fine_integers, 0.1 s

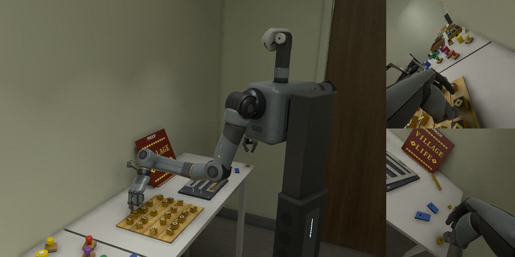R 458 -313 926, 2 0 -100, 92 40 2, 16, tips 17 31 124, 25 63 125, 6 63 125, -13 41 67. L 376 537 862, -2 2 -100, 61 -79 -3, 16, tips 17 -23 124, 26 -69 125, 6 -44 75, -13 -40 67. Base. Camera -853 1256 1613, 73 -62 -27, -64 -77 2
45816,-31315,92567,17087,26170,155,1578,1667,3069,12390,2496,6304,12474,560,6290,12483,-1313,4055,6679,37612,53693,86219,-29475,-10026,126,1642,1709,-2338,12403,2551,-6888,12489,560,-4372,7535,-1311,-4039,6716,0,0,0

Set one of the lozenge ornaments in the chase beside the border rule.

45810,-31307,92575,17087,26169,152,1578,1677,3075,12393,2487,6312,12473,560,6297,12481,-1331,4048,6616,37553,53844,84296,-29482,-9775,106,1643,1717,-2347,12404,2608,-6917,12515,560,-4293,7485,-1314,-4047,6717,0,0,-3
